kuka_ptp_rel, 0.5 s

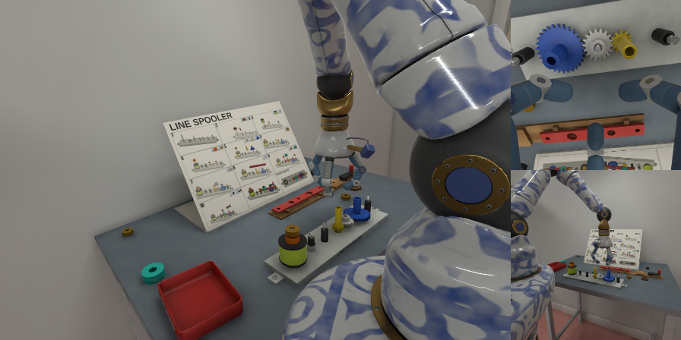R joints 22 32 -47 120 35 42 -119, 252 -342 893, 0 -1 -100, 88 47 -1, 48, tips 0 -32 135, 28 16 136, -28 16 135. Torso joints 530. Base. Camera 131 288 1185, 43 -83 -35, -90 -43 -8

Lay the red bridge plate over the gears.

PTP_REL {A1 -1.46, A2 10.07, A3 -2.46, A4 -11.60, A5 7.33, A6 7.36, A7 20.16}
GRIP(58.4)
